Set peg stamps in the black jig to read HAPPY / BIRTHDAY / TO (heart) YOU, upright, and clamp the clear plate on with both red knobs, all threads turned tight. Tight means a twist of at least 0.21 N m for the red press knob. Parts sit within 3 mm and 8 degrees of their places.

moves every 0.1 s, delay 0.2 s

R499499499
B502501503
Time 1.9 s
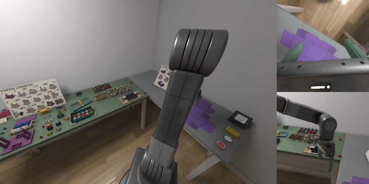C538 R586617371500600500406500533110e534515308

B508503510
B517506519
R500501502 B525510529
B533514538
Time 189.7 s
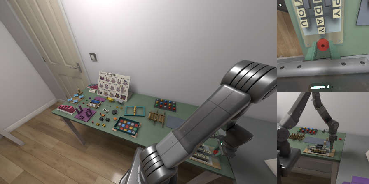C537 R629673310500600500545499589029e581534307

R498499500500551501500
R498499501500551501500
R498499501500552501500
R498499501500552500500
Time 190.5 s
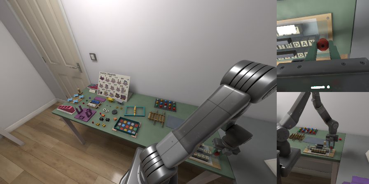C537 R629673310500600500589499455029e581535307

R499499500500519500500
hold
hold
hold
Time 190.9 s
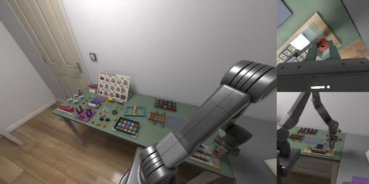C538 R628673309500600499560499420029e581535307

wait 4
R499500500501500500510
R499500500501500500509
hold
hold
R499499500
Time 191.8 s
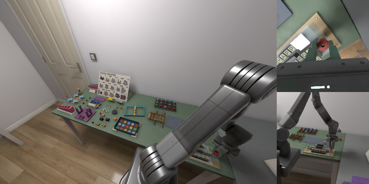C538 R629673310500600500560500420036e581535307

hold
R499499500500489500500
R499499500500468500500
R499499500500453500500
R499499500500449500500
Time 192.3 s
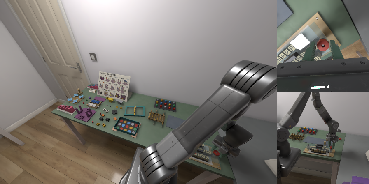C538 R629673310500600500565500424038e581535307

R499500500500448500500
R499500500500448500500
R499499500500449500500
R499499500500449500500
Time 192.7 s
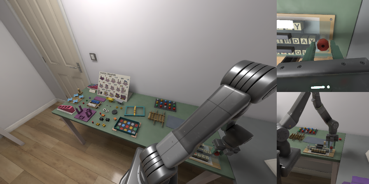C538 R629673310500600500599500489038e582535307

R499499499500448500500
R499500499500448500500
R499500500500448500500
R499499500500448500500
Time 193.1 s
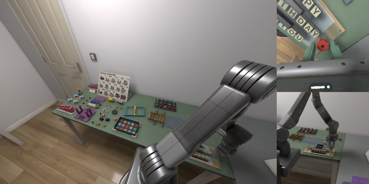C538 R629673310500600500578500562038e582535307

R499499500500449500500
R499499500500449500500
R499499500500448500500
R499499500500448500500
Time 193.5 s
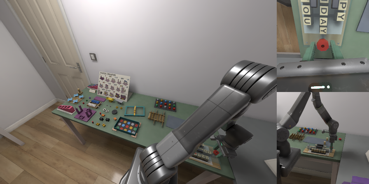C538 R629673310500600500512500599038e582535307

R499500499500449500500
R499500499500449500500
R499499500500448500500
R499499500500448500500
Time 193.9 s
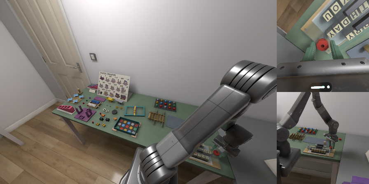C538 R629673310500600500438500578038e582535307

R499499500500448500500
R499500500500449500500
R499499500500449500500
R499499500500448500500
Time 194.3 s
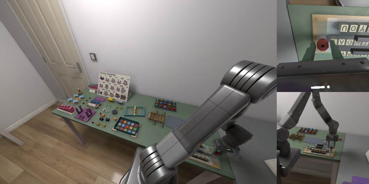C538 R629673310500600500401500511038e582535307

R499499500500460500500
R499500499500481500500
hold
hold
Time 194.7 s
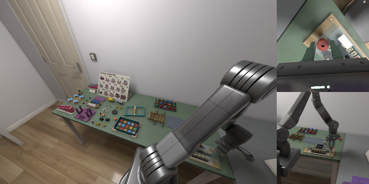C538 R629673310500600499417499443038e582535307

R499499500500500500462
hold
hold
hold
hold
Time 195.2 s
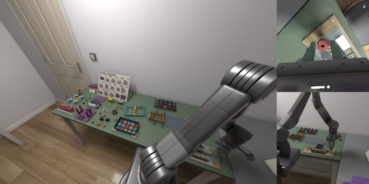C538 R629673310499600499420499440038e582535307

hold
R499499500500512499500
R499499500500531499500
R499499500500544500500
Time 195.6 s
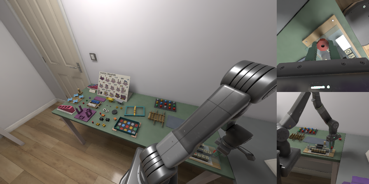C538 R629673310500600499419499442029e582535307

R499499500501549500500
R499499500500550500500
R499499500500549500500
R499499500500549499500
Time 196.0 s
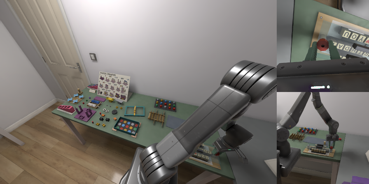C538 R629673310500600500400500504029e582535307

R499499500500549499500
R499499500500549500500
R499499500500549500500
R499499500500549499500
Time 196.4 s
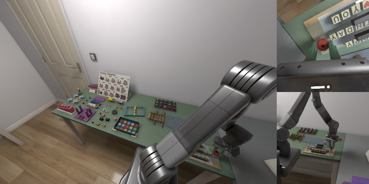C538 R629673310499600500429500571029e582535307

R499499500500550500500
R499499500500550500500
R499499500500549500500
R499499500500549500500
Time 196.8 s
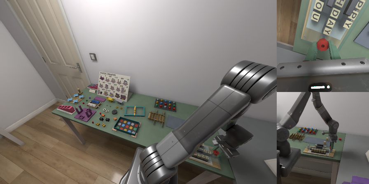C538 R629673310500600500497500600029e582535307

R499499500500549500500
R499499500500549500500
R499499500500549500500
R499499500500547500500
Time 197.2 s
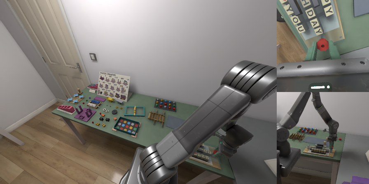C538 R629673310500600500565500576029e582535307

R499499500500541500500
R499499500500535500500
R499499500500529500500
R499499500500521500500
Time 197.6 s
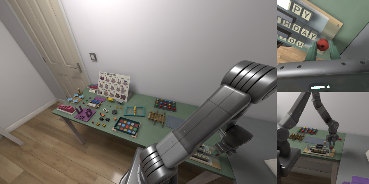C538 R629673310500600500598500521029e582535307

R499499500500511500500
hold
hold
R499499500500502500510
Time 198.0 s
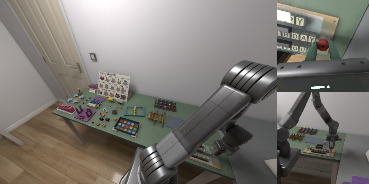C538 R629673310500600500600500498029e582535307

R499499500500502500509
hold
hold
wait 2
R499497500
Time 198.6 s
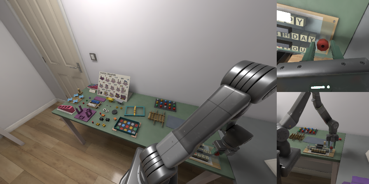C538 R629673310500600500600500497038e582535307

R499490499
R499483501
R503483508500498500500
R509488517500495500500
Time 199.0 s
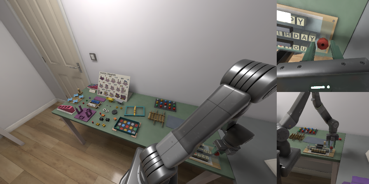C538 R629671310500600500600500496038e580534307

R516494529500484500500
R520498538500471500500
R522500542500463500500
R523500543500459500500
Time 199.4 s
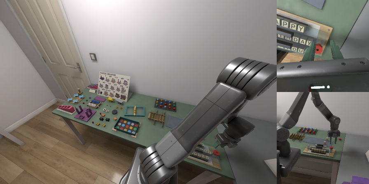C537 R634666319500600500599500514038e579533309

R523499542500458500500
R523499542501457500500
R523499542501457500500
R523499542500457499500
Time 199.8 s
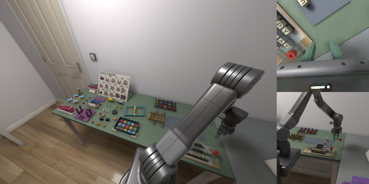C538 R644666338499600500572501569038e582540318

R523499543500457499500
R522499543501458500500
R523500542501461500500
R523503541501465500500
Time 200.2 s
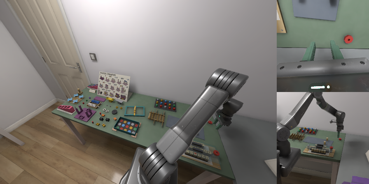C538 R655666357500600499515501599038e587549328

R519515535500478500500
R513527526500491499500
R506528514501497499500
R502523504
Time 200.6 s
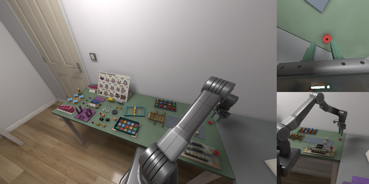C538 R664671374499600499473501596038e592563337

R500514499
R499507499
hold
R499500499
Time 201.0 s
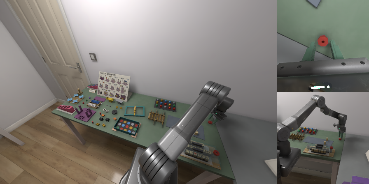C538 R665680376500600500471500596038e595572341

hold
hold
R498502500
R498505500500501500500
R499509499
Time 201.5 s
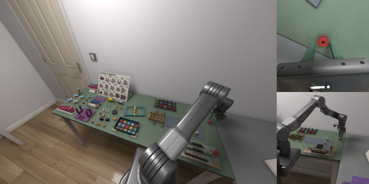C538 R665681376500600500472500596038e595572341

R499512499
R499509499
R499504500500500500462
R499501500
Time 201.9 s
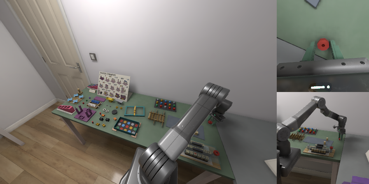C538 R665686376500600500472500596038e596575342

hold
hold
hold
hold
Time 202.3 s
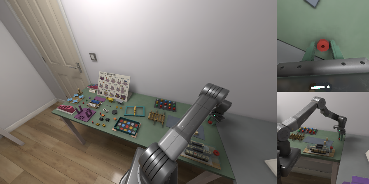C538 R665687376499600500472500596029e597576342

R499497499
R499489499
R499478499
R499464500
R496456498
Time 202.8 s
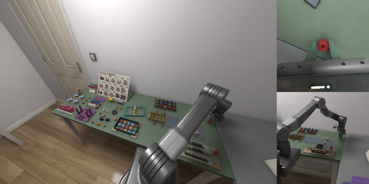C538 R665685376499600500472500596029e596574342

R486462493500498500500
R474474486500494500500
R463487480500482500500
R456495476500470500500
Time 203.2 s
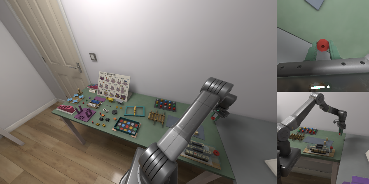C538 R663669375500600500471500596029e591563338

R454499476499462500500
R454499476499458500500
R454499476500457500500
R454499475500457500500
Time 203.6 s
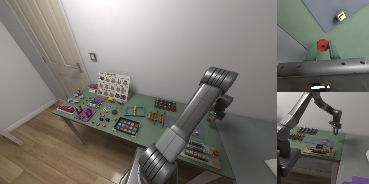C538 R645666365500600500436500577029e582548333

R454499475500457500500
R454499476500456501500
R454499476499456500500
R454499475499456500500
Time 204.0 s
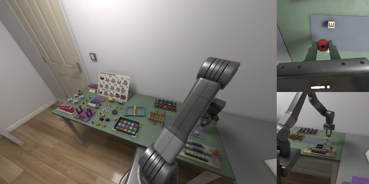C538 R626666355501600500402500521029e571537328

R454499475500456500500
R454499475500457501500
R454499476500457500500
R455500476500457500500
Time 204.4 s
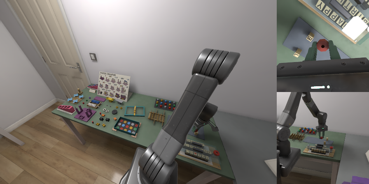C538 R606666344501600500410501456029e561529322

R454500475500463500500
R456500476500472501500
R467504482500483501500
R479508489
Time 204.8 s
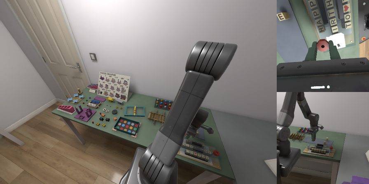C538 R586666333501600500453501412029e551523318

R490508495500499500500
R497506498
R499503499
hold
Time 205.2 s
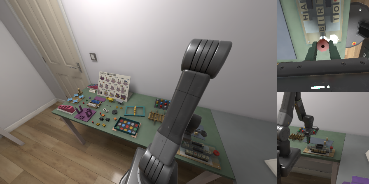C538 R576669328500600500467500406029e549522319

hold
R500504500
R500507500
R500508500
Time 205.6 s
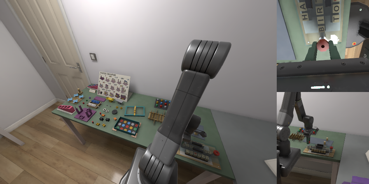C538 R576670328500600500467500406029e549523319

R500508499500504500500
R500505499500522500500
R500502499500542500500
R500502499500551500500
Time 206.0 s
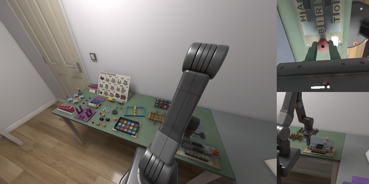C538 R576673328500600500461500408029e552525323

R500502499500553500500
R500502499500553500500
R499502499500553500500
R499502499500553500500
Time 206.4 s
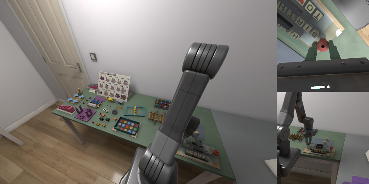C538 R576673328500600500408500460029e552525323

R499502499500553500500
R499502499500553500500
R499502499500554500500
R499502499500554500500
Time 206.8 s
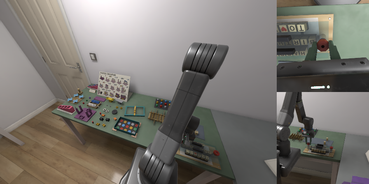C538 R576673328500600500407500537029e552525323

R499502499500553500500
R499502499500553500500
R499502499500553500500
R499502499500553500500
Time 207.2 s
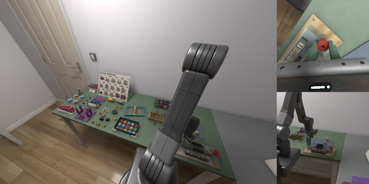C538 R576673328500600500462500593029e552525323

R499502499500553500500
R499501500500554500500
R499501500500554500500
R499501500500553500500
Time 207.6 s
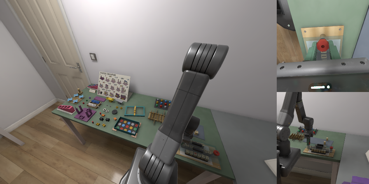C538 R576673328500600500540500592029e552525323

R499501500500553500500
R499501500500553500500
R499501500500553500500
R499501500500554500500
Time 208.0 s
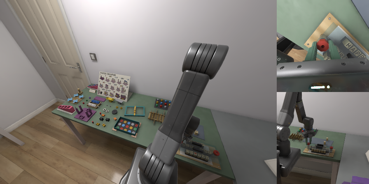C538 R576673328500600500593500535029e552525323

R499501500500550500500
R499501500500531500500
R500501500500511500500
hold
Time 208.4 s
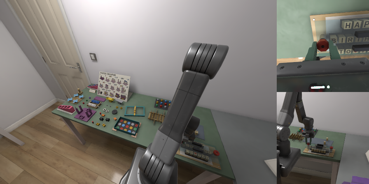C538 R576673328500600500593500464029e552525323

hold
R499501500500500500510
R499501500500500500509
hold
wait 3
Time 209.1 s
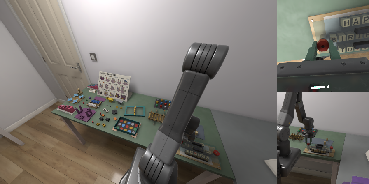C538 R576673328500600500592500460029e552525323

R500500499500489500500
R500500499500468500500
R500499500500453500500
R499499500500449500500
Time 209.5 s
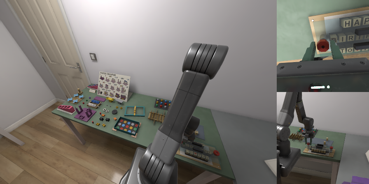C538 R576673328500600500594500466038e552525324

R499500500500448500500
R499500499500448500500
R500500499500449500500
R500499500500449500500
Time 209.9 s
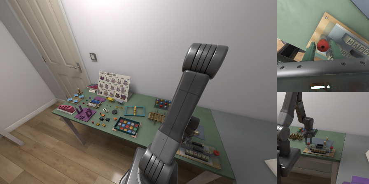C538 R576673328500600500592500539038e552525324

R500499500500448500500
R499500500500448500500
R499500499500448500500
R499500499500448501500
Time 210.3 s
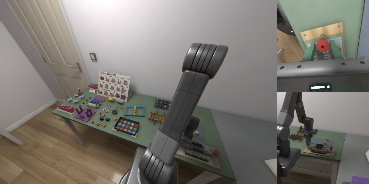C538 R576673328500600500538500593038e552525324

R500500499500449501500
R500500500500449500500
R499499500500448500500
R499499500500448500500
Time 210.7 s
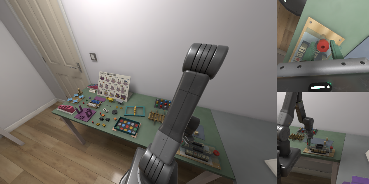C538 R576674328500600500461500592038e553525324

R500500500500449500500
R500500499500449500500
R499500499500448500500
R499499499500448500500
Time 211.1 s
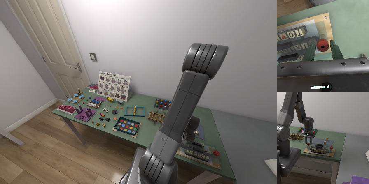C538 R576673328500600500408500538038e552525324

R500499500500448500500
R500500500500449500500
R499500500500449500500
R499500500501448500500
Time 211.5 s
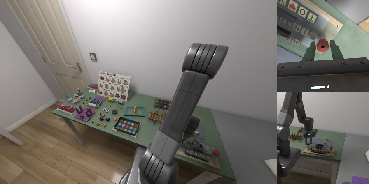C538 R576673328500600500408500461038e552525324

R500499499501448500500
R500499499500449500500
R499500500500449500500
R499500500500448500500
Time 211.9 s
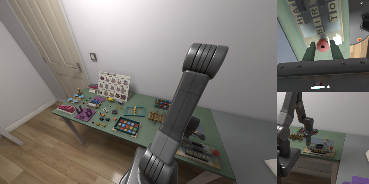C538 R576673328500600500462500407038e552525323

R500500500500460500500
R500500499500481500500
hold
R499499500
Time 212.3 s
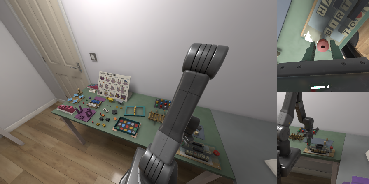C538 R576673328500600500532500405038e552525324

R499499500500500500462
hold
hold
hold
